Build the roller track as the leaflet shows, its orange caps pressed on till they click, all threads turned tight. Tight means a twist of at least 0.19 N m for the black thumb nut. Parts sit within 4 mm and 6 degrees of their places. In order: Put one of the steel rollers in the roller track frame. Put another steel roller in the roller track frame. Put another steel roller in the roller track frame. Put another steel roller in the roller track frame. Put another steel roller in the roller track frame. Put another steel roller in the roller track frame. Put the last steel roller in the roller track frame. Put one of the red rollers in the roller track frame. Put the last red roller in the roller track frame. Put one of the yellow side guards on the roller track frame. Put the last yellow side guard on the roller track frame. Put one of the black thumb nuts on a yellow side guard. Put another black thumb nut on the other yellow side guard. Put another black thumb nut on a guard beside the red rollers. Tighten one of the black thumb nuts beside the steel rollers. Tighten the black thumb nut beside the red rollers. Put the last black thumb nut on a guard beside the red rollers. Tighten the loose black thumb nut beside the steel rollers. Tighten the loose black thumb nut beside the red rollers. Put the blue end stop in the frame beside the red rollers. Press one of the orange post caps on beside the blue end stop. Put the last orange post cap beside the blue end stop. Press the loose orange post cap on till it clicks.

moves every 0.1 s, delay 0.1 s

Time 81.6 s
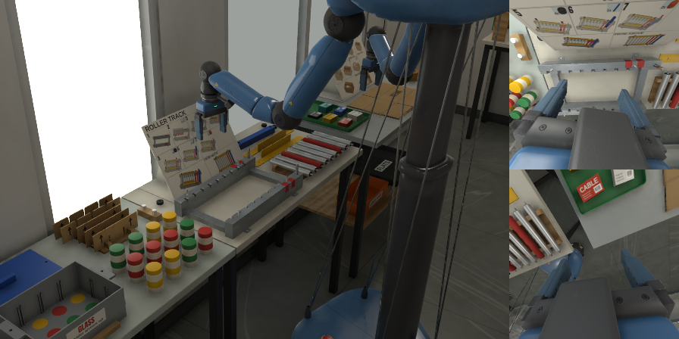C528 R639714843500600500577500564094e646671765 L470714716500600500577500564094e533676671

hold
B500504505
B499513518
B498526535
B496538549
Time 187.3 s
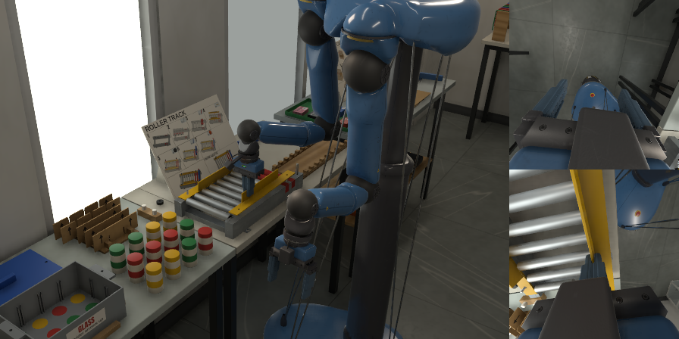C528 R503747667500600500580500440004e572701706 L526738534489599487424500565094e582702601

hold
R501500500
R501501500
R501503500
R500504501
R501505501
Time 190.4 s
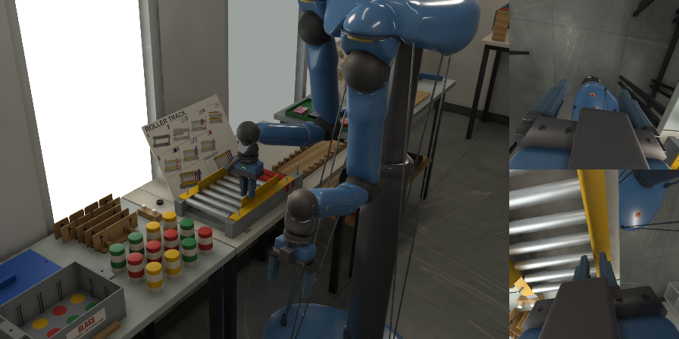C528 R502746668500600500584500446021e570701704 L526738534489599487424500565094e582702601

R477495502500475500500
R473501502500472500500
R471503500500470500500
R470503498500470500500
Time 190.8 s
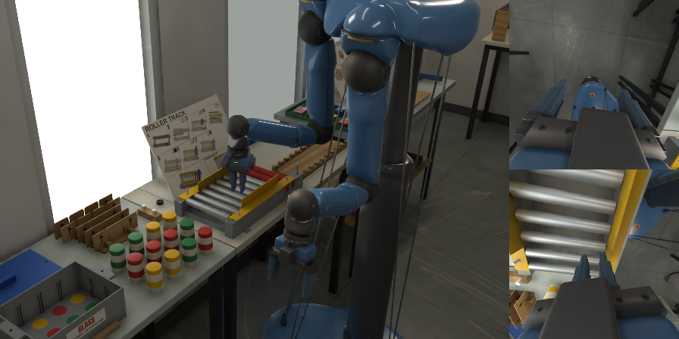C528 R491744669500600500598500482029e561703699 L526738534489599487424500565094e582702601

R470503497500470500500
R470503497500470501500
R470503496500469501500
R470503495500469500500
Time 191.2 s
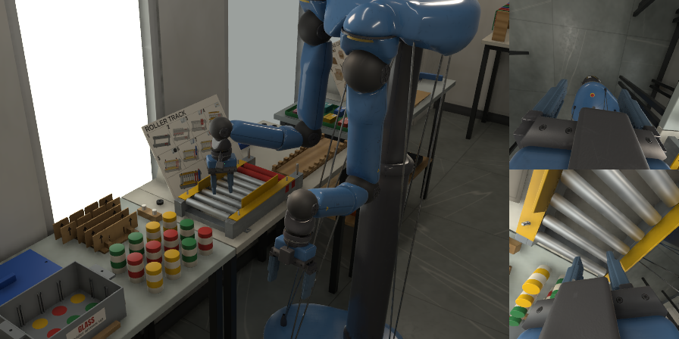C528 R478746668500600500596500528045e550703694 L526738534489599487424500565094e582702601

R470503495500470500500
R470503496500470501500
R471504497500470501500
R471503498500470500500
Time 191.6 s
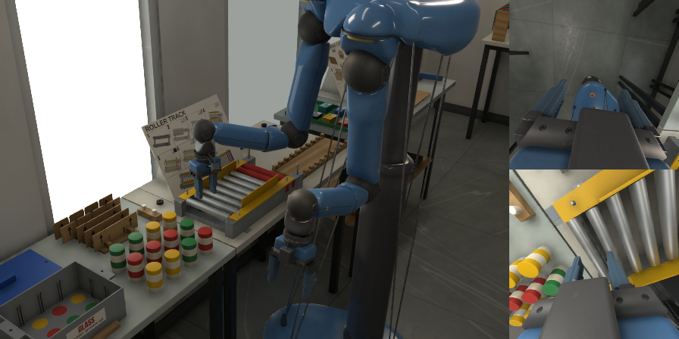C528 R464747667500600500573500568045e538701691 L526738534489599487424500565094e582702601

R471503499500469500500
R471503500500470500500
R472503502500470500500
R473503505499470501500
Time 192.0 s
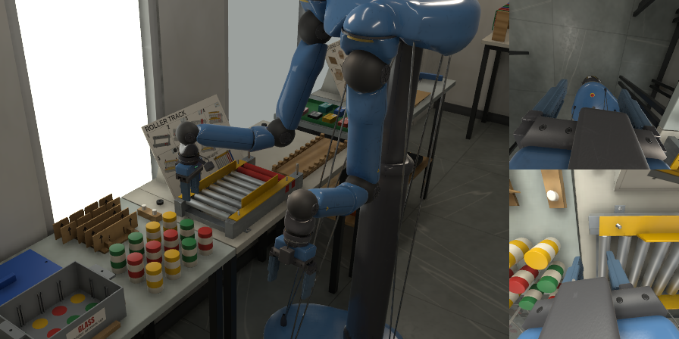C528 R451749667501600501535499594045e526698688 L526738534489599487424500565094e583702601

R473503507499470501500
R474503509500470500500
R475503513500469500500
R476503517500469501500
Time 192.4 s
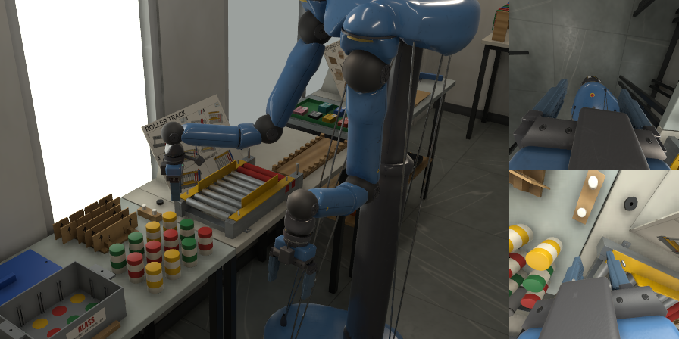C528 R439751671501600500489500599045e516694688 L526738534489599487424500565094e582702601

R477503521500470501500
R478503524500470500500
R480504528500470500500
R482504530500471501500
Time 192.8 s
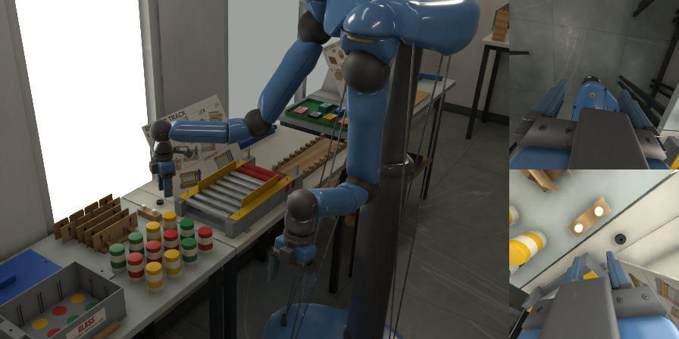C528 R430752681501600500445500584045e508689691 L526738534489599487424500565094e582702601

R486504527500477501500
R490504522500483500500
R495503512501491500500
R499500503
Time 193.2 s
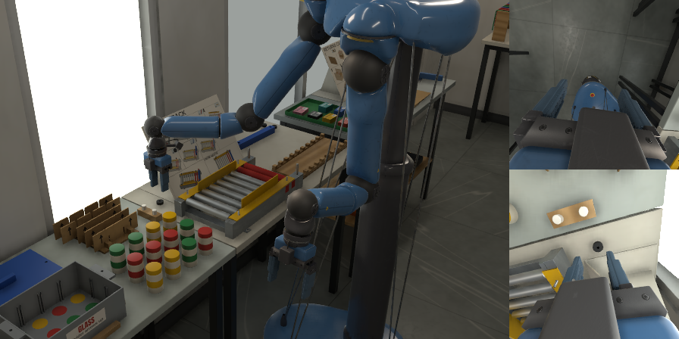C528 R424754692500600500422501562045e503687695 L526738534489599487424500565094e582702601

hold
hold
R500510500
R500522501
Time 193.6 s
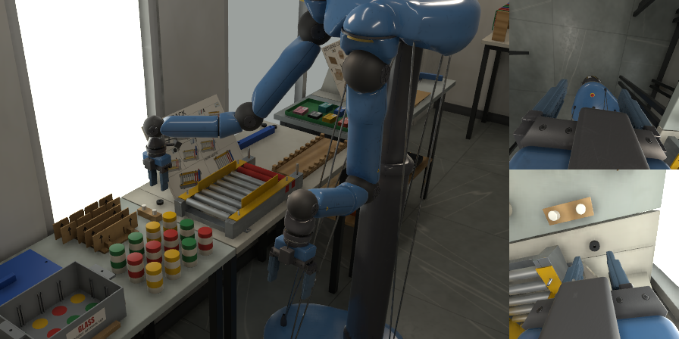C528 R424755692500600501422500562045e503687695 L526738534489599487424500565094e582702601

R500528501
R499529500
R499525500
R500519500
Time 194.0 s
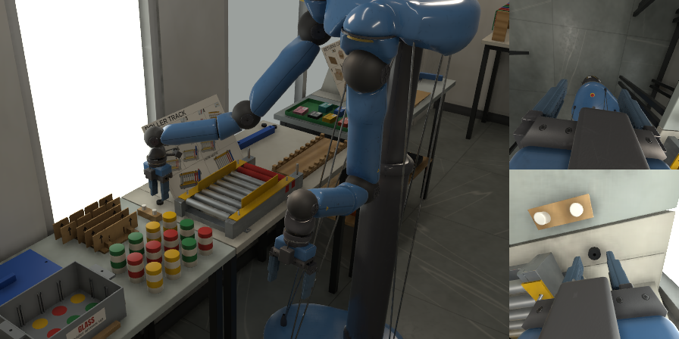C528 R424767692500600500422500562045e500684695 L526738534489599487424500565094e582702601

R500509500
R501502500
hold
hold
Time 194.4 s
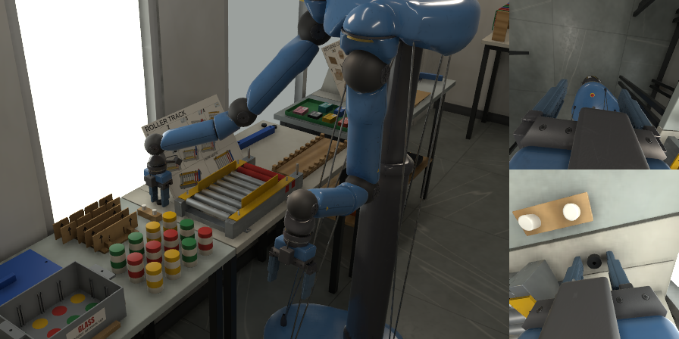C528 R424771692500600501422500562045e499683695 L526738534489599487424500565094e582702601

R500491500
R500481500
R500472500
R500468500
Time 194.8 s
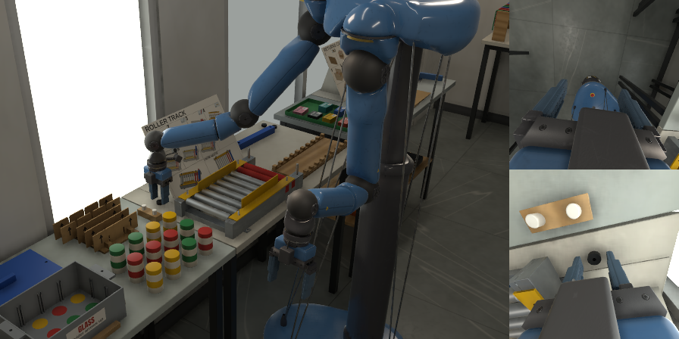C528 R424765692500600501422500562045e502686695 L526738534489599487424500565094e582702601

R501473500
R501480500
R500490500
R500497500
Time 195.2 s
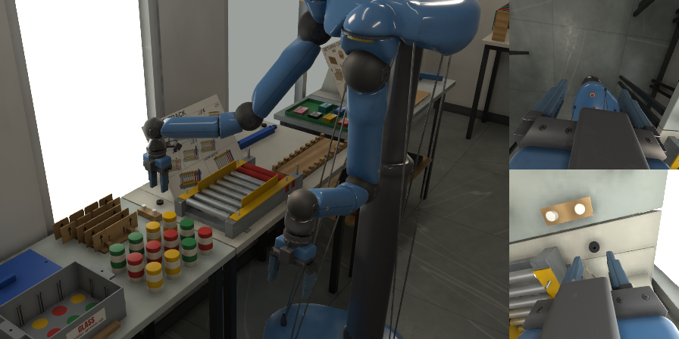C528 R424755692500600501422500562045e504687695 L526738534489599487424500565094e582702601

R500500500499500500500
R500500500
hold
R500501500
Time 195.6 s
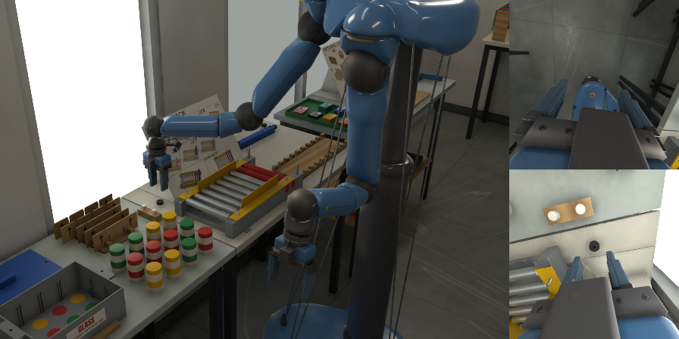C528 R424754692500600500422500562045e504687695 L526738534489599487424500565094e582702601

R500510500
R500520500
R500527500
R499529500
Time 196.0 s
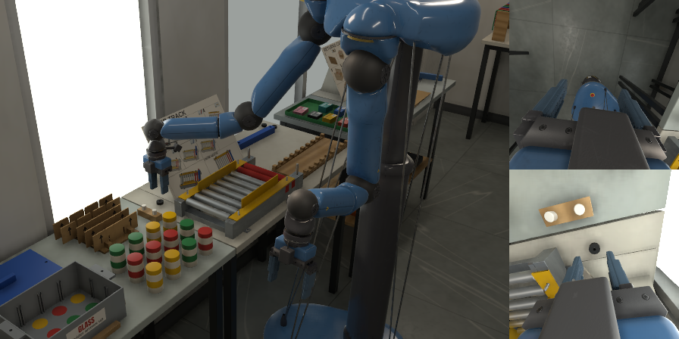C528 R424761692500600500422500562045e502686695 L526738534489599487424500565094e582702601

R499525501
R500518501
R500509500
hold
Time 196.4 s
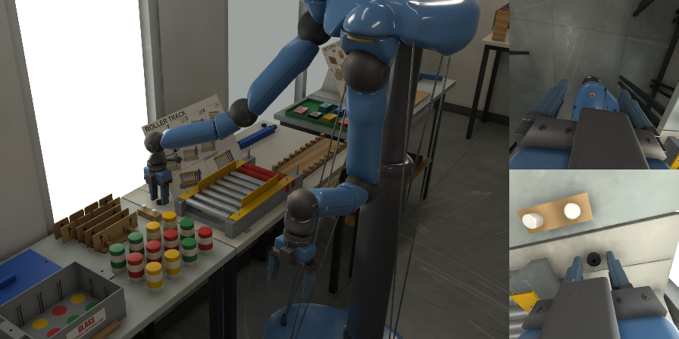C528 R424771693500600500422500562045e498683695 L526738534489599487424500565094e582702601

hold
R501500500
R501499500
R500491500
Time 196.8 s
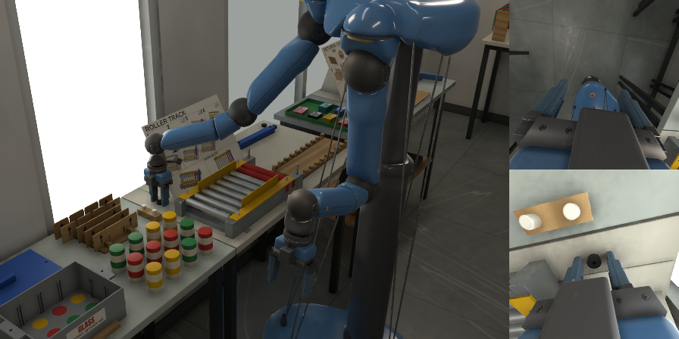C528 R424771693500600500422500562045e499683695 L526738534489599487424500565094e582702601

R500481500
R500473500
R500468500
R501472500
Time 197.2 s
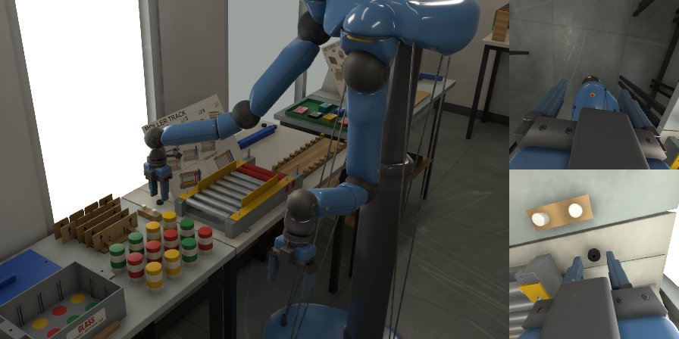C528 R424762693500600500422500562045e503686695 L526738534489599487424500565094e582702601

R500480500
R500490500
hold
hold
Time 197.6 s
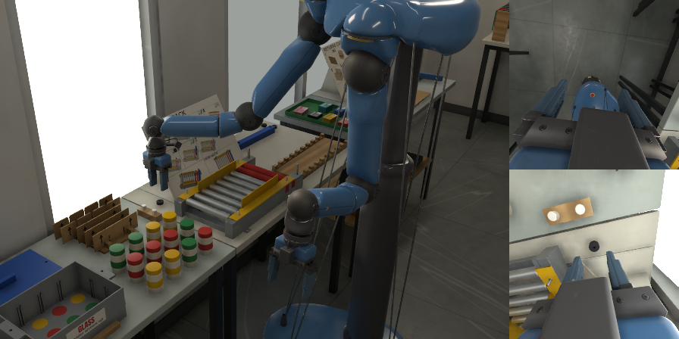C528 R424754692500600500422500562045e504687695 L526738534489599487424500565094e582702601

R500511500
R500522500
R501528500
R500529500
